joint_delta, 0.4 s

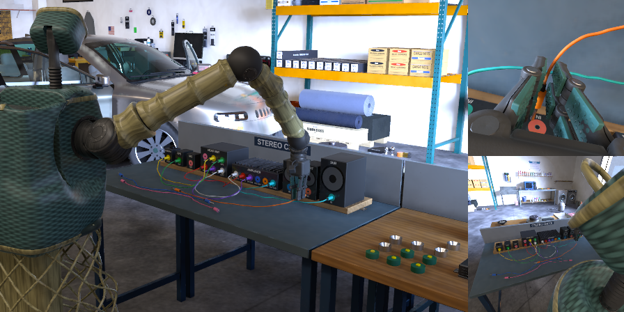R joints 143 47 -4 94 -48 -46 12, 692 -636 63, 4 -1 -100, 19 98 0, 11. Torso joints 670. Camera -1291 -1556 711, 83 51 -22, 53 -85 1

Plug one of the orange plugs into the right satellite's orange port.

R500496506502503501499489
